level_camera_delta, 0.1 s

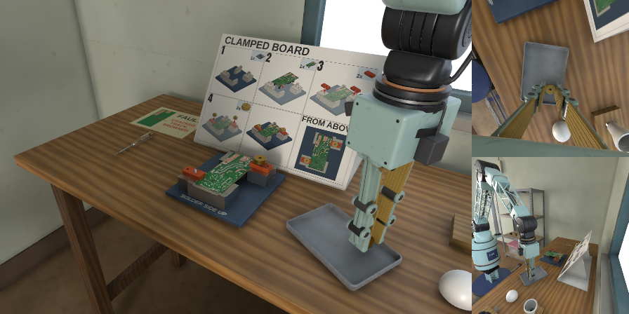R 230 395 417, 0 100 0, 86 0 50, 26. Camera 440, 1 51 86, 100 -1 0

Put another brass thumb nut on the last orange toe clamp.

R476464514502476497494
